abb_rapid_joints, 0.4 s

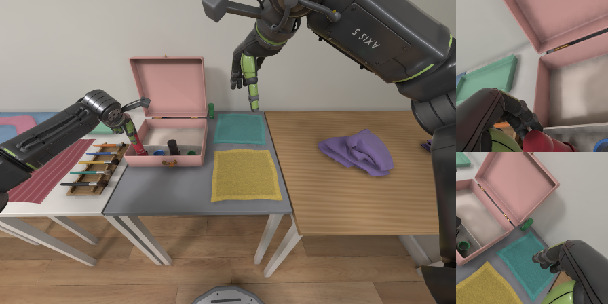R joints 107 29 -69 99 -101 95 -126, 487 -62 358, 0 0 -100, 97 26 0, 96, tips 15 -12 123, 21 106 124, 4 106 125, -13 107 122, -28 104 102. L joints 77 46 -72 80 49 -76 59, 632 327 120, 1 -1 -100, -91 -42 -1, 23, tips 16 -25 124, 24 -64 125, 4 -62 124, -10 -43 56, -22 -42 51. Torso joints 353. Base. Head -3 44. Camera 105 -3 545, 71 -4 -70, -5 -100 0
T_ROB_R: MoveAbsJ [107.2,29.2,-69.3,99.0,-101.1,94.7,-126.4], vmax, fine, tool0;
T_ROB_R: g_MoveTo 96.0;
T_ROB_R: Set_thumb [14.9,-12.0,123.1];
T_ROB_R: Set_index [21.1,105.6,124.2];
T_ROB_R: Set_middle [3.9,106.3,125.3];
T_ROB_R: Set_ring [-12.5,106.7,121.6];
T_ROB_R: Set_little [-28.2,104.4,102.2];
T_ROB_L: MoveAbsJ [77.2,46.4,-72.2,80.3,48.6,-75.6,59.4], vmax, fine, tool0;
T_ROB_L: g_MoveTo 23.0;
T_ROB_L: Set_thumb [15.7,-25.3,124.0];
T_ROB_L: Set_index [23.9,-64.5,125.3];
T_ROB_L: Set_middle [4.5,-62.1,124.2];
T_ROB_L: Set_ring [-10.2,-42.5,55.9];
T_ROB_L: Set_little [-21.9,-41.8,50.6];
Set_torso [353.0];
Set_base [0.0,0.0,0.0];
Set_head [-3.1,44.3];

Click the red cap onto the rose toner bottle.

T_ROB_L: MoveAbsJ [75.9,46.5,-72.4,80.4,47.9,-74.5,60.1], vmax, fine, tool0;
T_ROB_L: g_MoveTo 8.3;
T_ROB_L: Set_thumb [17.7,-57.3,112.0];
T_ROB_L: Set_index [21.5,-47.3,119.3];
T_ROB_L: Set_middle [4.9,-46.9,116.7];
T_ROB_L: Set_ring [-10.4,-42.8,55.9];
T_ROB_L: Set_little [-21.5,-41.8,50.5];
